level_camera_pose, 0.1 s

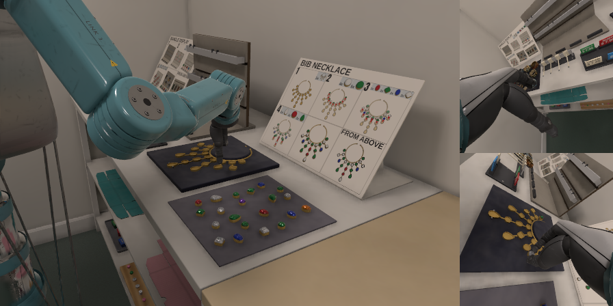R -25 360 835, 0 100 0, 0 0 100, 3, tips 15 34 125, 15 60 126, 7 44 66. L -602 179 1129, 0 100 0, -51 0 -86, 96, tips 15 12 123, 21 -106 124, 4 -106 125. Base. Camera 418, 0 39 92, 100 0 0
R494590459500600500500500600003t500500500i500500500m500500500 L350545532500600500449500414096t500500500i500500500m500500500 B500500500

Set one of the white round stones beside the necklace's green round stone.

R491590472500600500500500600001t501508498i501493498
